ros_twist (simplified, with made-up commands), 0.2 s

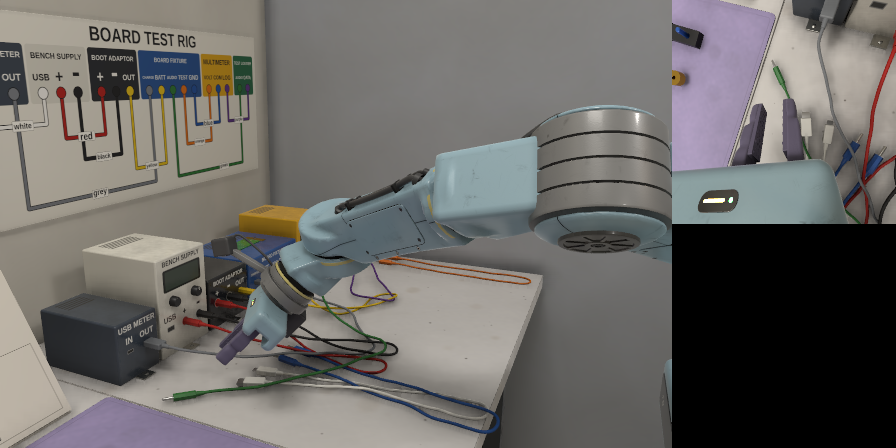R 691 246 71, 62 33 -71, 48 -88 1, 21. Base. Camera 279 797 393, 42 -88 -24, -90 -43 0

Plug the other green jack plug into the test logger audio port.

twist: {linear: {x: 0.016, y: -0.021, z: -0.002}, angular: {x: 0.00, y: 0.00, z: 0.64}}
gripper: {position: 0.021}
cmd_vel: {linear: {x: 0.000, y: 0.000}, angular: {z: 0.00}}
